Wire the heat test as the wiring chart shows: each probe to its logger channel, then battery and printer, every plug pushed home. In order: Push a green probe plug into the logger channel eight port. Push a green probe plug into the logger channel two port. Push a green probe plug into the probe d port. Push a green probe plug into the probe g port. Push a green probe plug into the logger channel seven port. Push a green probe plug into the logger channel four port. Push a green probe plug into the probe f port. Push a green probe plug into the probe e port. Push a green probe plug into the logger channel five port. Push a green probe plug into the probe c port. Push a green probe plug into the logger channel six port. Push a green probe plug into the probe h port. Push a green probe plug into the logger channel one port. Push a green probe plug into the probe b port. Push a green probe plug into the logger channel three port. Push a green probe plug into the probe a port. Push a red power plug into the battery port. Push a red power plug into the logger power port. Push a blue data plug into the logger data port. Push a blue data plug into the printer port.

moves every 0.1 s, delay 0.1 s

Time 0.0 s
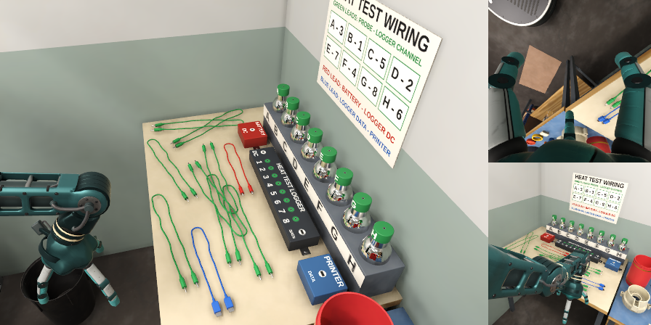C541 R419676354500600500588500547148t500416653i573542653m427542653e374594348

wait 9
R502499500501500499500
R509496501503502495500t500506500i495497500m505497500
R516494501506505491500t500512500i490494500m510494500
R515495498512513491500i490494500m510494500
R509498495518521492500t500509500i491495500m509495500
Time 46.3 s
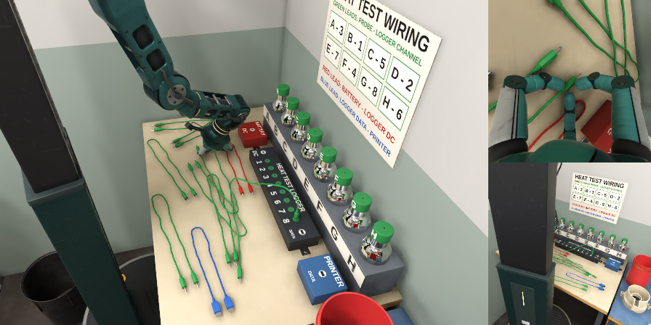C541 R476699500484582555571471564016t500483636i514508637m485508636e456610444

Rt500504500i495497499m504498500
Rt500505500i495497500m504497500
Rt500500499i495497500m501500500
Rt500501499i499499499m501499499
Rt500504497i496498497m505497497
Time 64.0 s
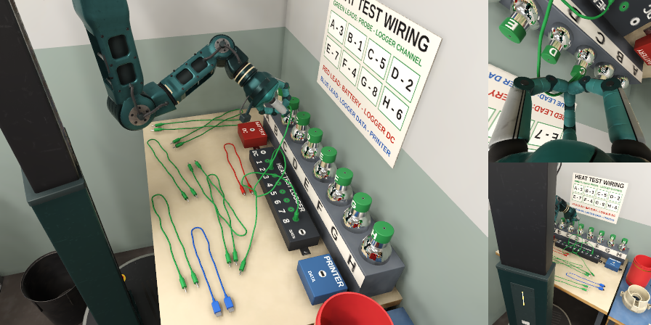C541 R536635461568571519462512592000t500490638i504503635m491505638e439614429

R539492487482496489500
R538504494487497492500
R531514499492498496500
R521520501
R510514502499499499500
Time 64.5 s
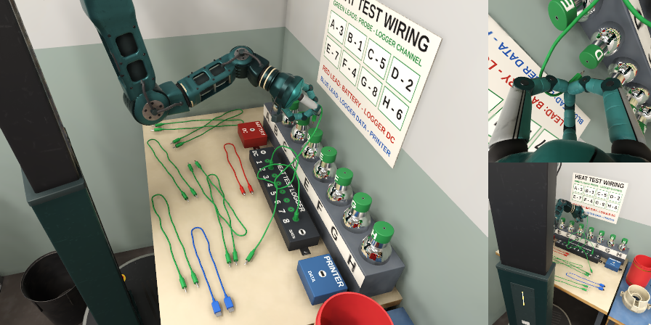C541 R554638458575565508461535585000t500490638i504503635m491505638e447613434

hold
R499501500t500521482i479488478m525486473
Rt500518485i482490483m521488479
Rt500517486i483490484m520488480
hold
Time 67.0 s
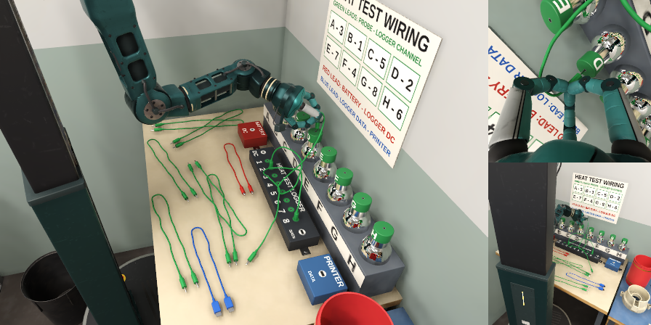C541 R555642458579561507463538585000t500490638i504503635m491505638e446613434

R500496500500500500500
R500496499501500499500t500521482i479488478m525486473
R499498499t500518485i482490483m521488479
R499501499501500499500t500517486i483490484m520488480
R499504500
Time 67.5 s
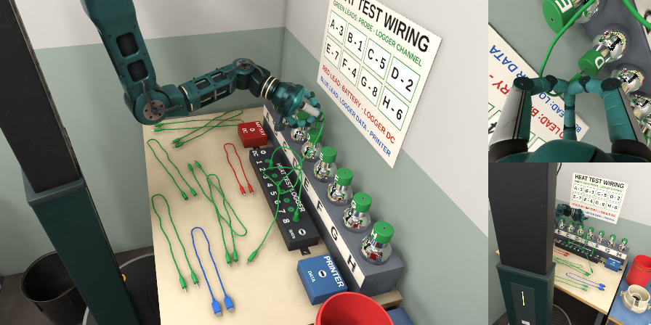C541 R555641458579560508463537585000t500490638i504503635m491505638e446613434

R500507500
R500508500
R500508500t500518485i482490483m522488479
Rt500520483i480489480m524486475
Rt500521481i479488477m525485472
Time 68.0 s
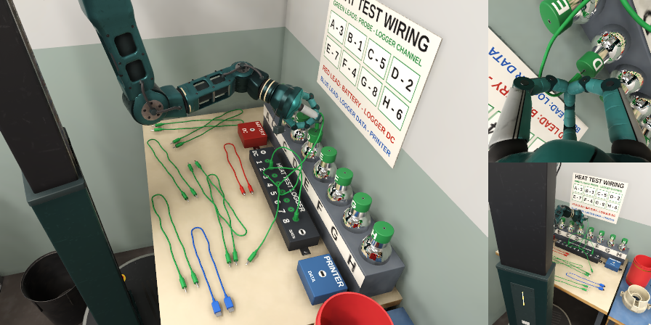C541 R554642457580559509464537585000t500490638i504503635m491505638e446613433

Rt500522481i478487476m526485471
R501507500
R500505500t500522480
R500503500
R502501500
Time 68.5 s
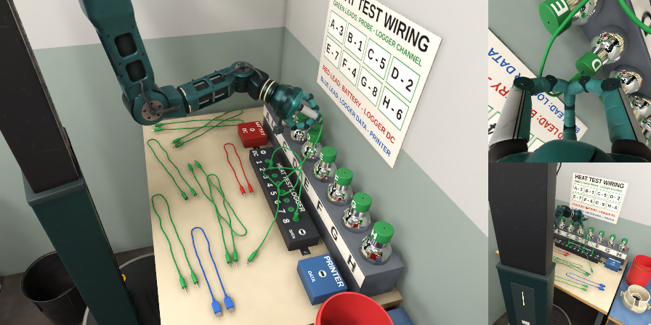C541 R554643457580560508463537585000t500490638i504502635m491505638e445613433

Rt500520482i479488479m524486474
Rt500517486i483490484m521488480
hold
hold
hold
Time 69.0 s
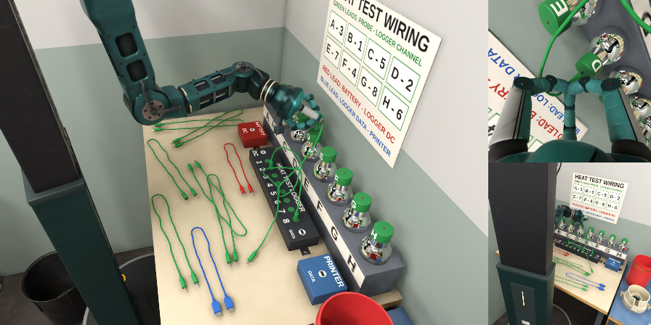C541 R554643457579560508463537585000t500490638i504502635m491505638e446613433

hold
hold
hold
R501496500
R501494501500500499500
R501495501502500496500
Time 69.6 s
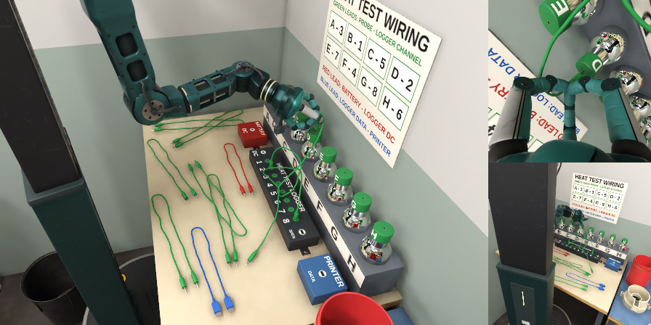C541 R555641457580560508463537585000t500490638i504502635m491505638e446613434

R500499500504500492500
R500501500505501491500
R500501500505501491500
R500502501505501490500
R501502501505500491500
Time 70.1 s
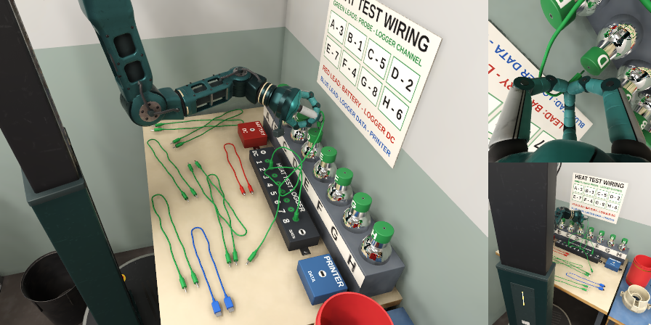C541 R555641458587547512469535588000t500490638i504502635m491505638e443613432

R501502501503500495500
R500504500
R500507500
R500509500
R500507500500500500500
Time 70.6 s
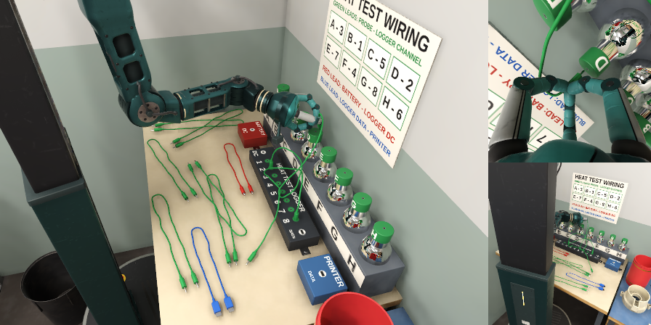C541 R555642458591540513472534590000t500490638i504502635m491505638e443613432

Rt500519484i481489481m523487477
Rt500521482i479488478m525486474
R502506500t500522480i478487475m526485470
hold
R501504500
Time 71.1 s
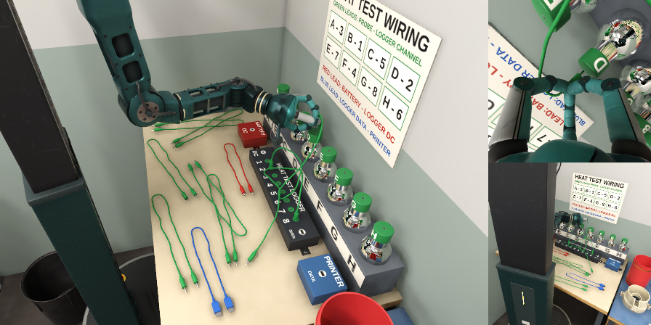C541 R555642458591539513472534590000t500490638i504502635m491505638e443613432

R501502500
hold
hold
hold
hold
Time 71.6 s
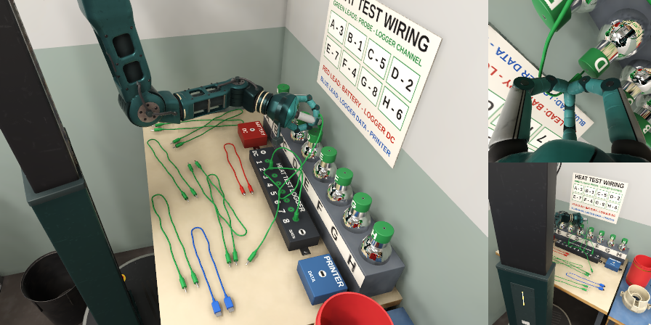C541 R555642458591540513472534590000t500490638i504502635m491505638e443613432

R500499500
R501496500499500501500
R501495500497499505500t500521482i479488478m525486473
R500496500495499508500t500518486i482490483m522488479
R499499500496499506500t500517486i483490484m521488480
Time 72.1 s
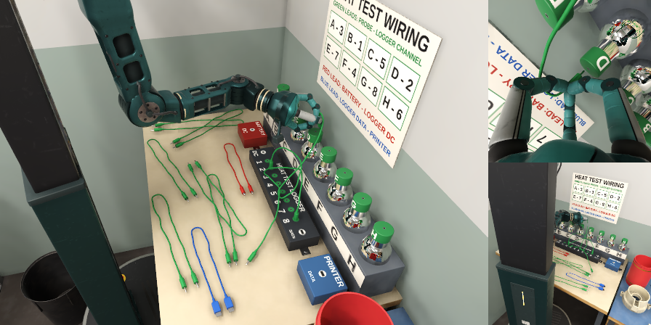C541 R556641458588545513470535589000t500490638i504502635m491505638e443613432

R500503500499500503500
R500507500
R500509500
R499508500t500518485i482490482m522487478
R500508500t500520483i480489480m524486475
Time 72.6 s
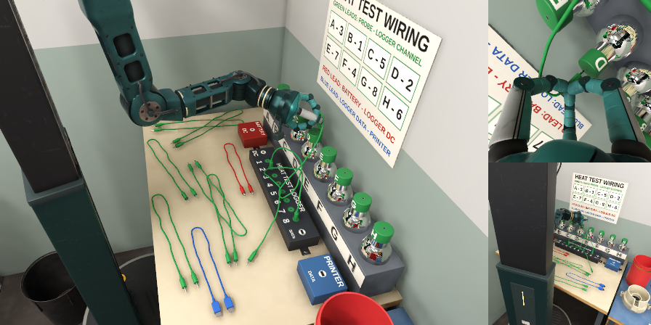C541 R555642458587548512469535588000t500490638i504502635m491505638e444613432

Rt500522481i478487476m526485472
Rt500522480i477487475m527485470
hold
hold
R501505500
